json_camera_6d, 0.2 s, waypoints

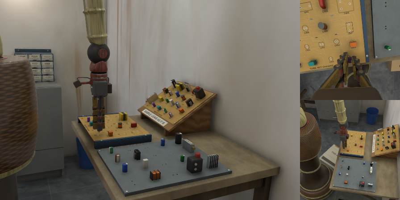R -197 97 1081, -3 97 22, 31 22 -92, 10. Camera 412, 4 -97 -23
{"arm": {"position": [-0.197, 0.097, 1.081], "rotation": [0.949, -0.040, 0.312, 0.313, 0.221, -0.924], "gripper": 0.010}}

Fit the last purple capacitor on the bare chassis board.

{"arm": {"position": [-0.203, 0.103, 1.088], "rotation": [0.922, -0.056, 0.384, 0.386, 0.225, -0.894], "gripper": 0.000}}
